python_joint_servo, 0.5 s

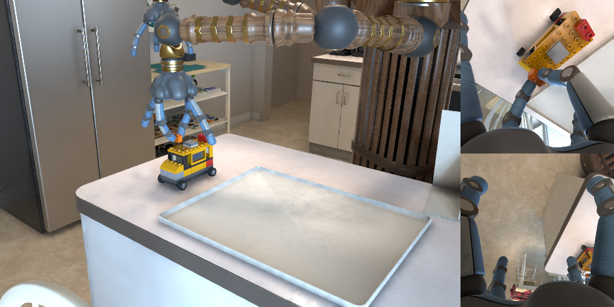R joints 50 106 -84 83 105 -98 -56, 752 -351 1232, 0 0 -100, 0 100 0, 195, tips 0 -110 179, 109 0 179, 0 109 179, -109 0 179. L joints 27 97 -96 67 100 -88 70, 841 169 1068, -3 -1 -100, -86 -51 3, 12, tips 0 15 179, 132 0 169, 0 -17 179, -132 0 169. Torso joints 343. Base. Camera 1128 1309 1439, -35 -87 -35, -93 37 1
right.servo_j([0.881, 1.857, -1.463, 1.441, 1.841, -1.709, -0.977])
right.gripper.move(0.195)
right.move_thumb(0.000, -0.110, 0.179)
right.move_index(0.109, 0.000, 0.179)
right.move_middle(0.000, 0.109, 0.179)
right.move_ring(-0.109, 0.000, 0.179)
left.servo_j([0.465, 1.687, -1.672, 1.162, 1.740, -1.533, 1.217])
left.gripper.move(0.012)
left.move_thumb(0.000, 0.015, 0.179)
left.move_index(0.132, 0.000, 0.169)
left.move_middle(0.000, -0.017, 0.179)
left.move_ring(-0.132, 0.000, 0.169)
torso.move(0.343)
base.move(0.000, 0.000, 0.000)

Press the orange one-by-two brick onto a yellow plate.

left.servo_j([0.472, 1.684, -1.679, 1.184, 1.721, -1.519, 1.233])
left.gripper.move(0.000)
left.move_thumb(0.000, 0.011, 0.177)
left.move_index(0.132, 0.000, 0.168)
left.move_middle(0.000, -0.012, 0.177)
left.move_ring(-0.132, 0.000, 0.168)
